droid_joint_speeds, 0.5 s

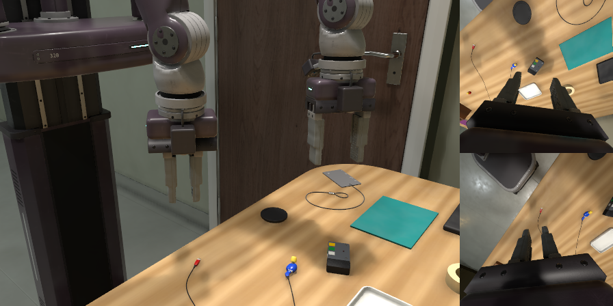R joints -23 32 46 77 -1 26 59, 421 -39 144, -1 -1 -100, 58 81 -2, 24. L joints 1 49 17 80 7 30 -40, 539 183 176, 8 -6 -100, 56 83 0, 60. Torso joints 823. Camera 875 -372 433, -67 64 -38, 69 73 0

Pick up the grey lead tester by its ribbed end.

[-0.04, 0.53, -0.01, -0.36, 0.01, -0.17, 0.72, 0.75, -0.09, 0.75, -0.11, -0.72, 0.26, 0.07, -0.79, 0.36, 0.000]
